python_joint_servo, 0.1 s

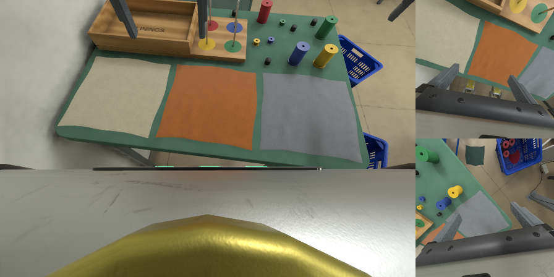R joints 127 75 -114 98 -79 100 57, 400 -420 182, 0 0 -100, -57 -82 0, 110. L joints 150 13 -136 109 -34 61 -125, 370 70 195, 0 0 -100, 0 -100 0, 110. Torso joints 330. Base. Head 0 69. Camera 96 0 377, 36 0 -93, 0 -100 0
right.servo_j([2.217, 1.311, -1.990, 1.704, -1.387, 1.753, 0.987])
right.gripper.move(0.110)
left.servo_j([2.612, 0.226, -2.373, 1.897, -0.597, 1.061, -2.187])
left.gripper.move(0.110)
torso.move(0.330)
base.move(0.000, 0.000, 0.000)
head.move(-0.002, 1.200)

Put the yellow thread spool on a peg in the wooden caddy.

base.move(0.008, 0.000, 0.017)
